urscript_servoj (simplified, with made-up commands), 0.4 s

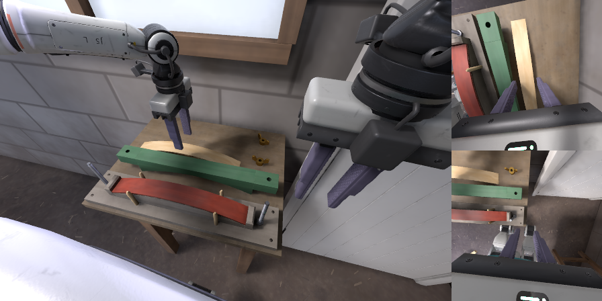R joints 147 21 -118 117 -42 70 -107, 319 -66 224, 0 0 -100, 0 -100 0, 37. L joints 117 48 -124 98 -73 75 -44, 479 274 90, 0 0 -100, 100 6 0, 55. Torso joints 286. Base. Head 18 48. Camera 144 25 473, 63 21 -74, 32 -95 0
right: servoj([2.5595, 0.3662, -2.0658, 2.0335, -0.7296, 1.2147, -1.8758])
right: rq_move(181)
left: servoj([2.0456, 0.8293, -2.1667, 1.7103, -1.2825, 1.3036, -0.7611])
left: rq_move(145)
set_torso([0.286])
set_base([0.000, 0.000, 0.0000])
set_head([0.3226, 0.8376])

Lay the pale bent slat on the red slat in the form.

left: servoj([1.9728, 0.8165, -2.1842, 1.7068, -1.3334, 1.2399, -0.7455])
set_head([0.3218, 0.8363])
